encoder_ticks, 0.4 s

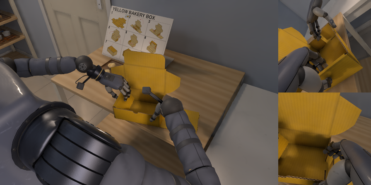R joints 27 41 -46 110 36 -52 56, 517 -103 841, -2 46 -89, 100 7 2, 79, tips 15 0 124, 22 92 125, 3 96 125, -12 95 121, -27 95 107. L joints 43 45 -63 103 72 -41 -31, 505 83 839, 19 -15 -97, -29 94 -20, 22, tips 16 -31 123, 21 -68 125, 4 -68 125, -12 -65 122, -28 -66 109. Torso joints 704. Base. Camera -24 -417 1500, 60 45 -66, 56 -82 -5
2354,2519,1520,3299,2460,1452,2685,79,15,0,124,22,92,125,3,96,125,-12,95,121,-27,95,107,2533,2557,1333,3224,2869,1579,1698,22,16,-31,123,21,-68,125,4,-68,125,-12,-65,122,-28,-66,109,704,0,0,2048

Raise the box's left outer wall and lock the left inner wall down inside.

2355,2519,1520,3297,2462,1452,2684,80,15,0,124,21,95,125,4,94,125,-12,94,121,-28,95,107,2537,2541,1318,3209,2836,1559,1714,5,16,-35,122,21,-64,125,4,-67,125,-12,-64,121,-28,-66,109,704,0,0,2048
